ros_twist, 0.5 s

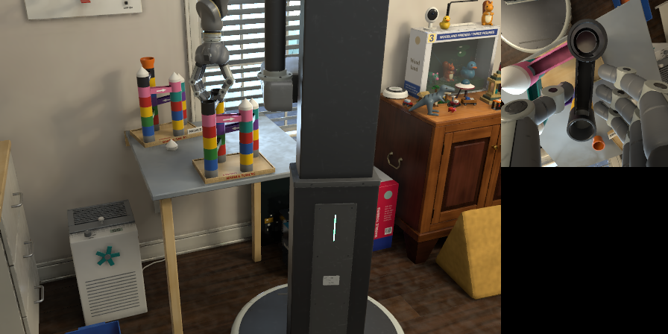R 343 340 1005, -12 3 -99, 19 98 1, 30, tips 0 -27 176, 30 26 178, 0 26 178, -30 26 178. Base. Camera -1356 247 1526, 91 -2 -42, -2 -100 -1

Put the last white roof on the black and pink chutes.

twist: {linear: {x: 0.120, y: 0.106, z: 0.081}, angular: {x: 0.00, y: -0.05, z: 0.08}}
gripper: {position: 0.057}
thumb: {thumb_x: 0.000, thumb_y: -0.029, thumb_z: 0.000}
index: {index_x: 0.000, index_y: 0.025, index_z: 0.000}
middle: {middle_x: 0.000, middle_y: 0.025, middle_z: 0.000}
ring: {ring_x: 0.000, ring_y: 0.025, ring_z: 0.000}
cmd_vel: {linear: {x: 0.000, y: 0.000}, angular: {z: 0.000}}
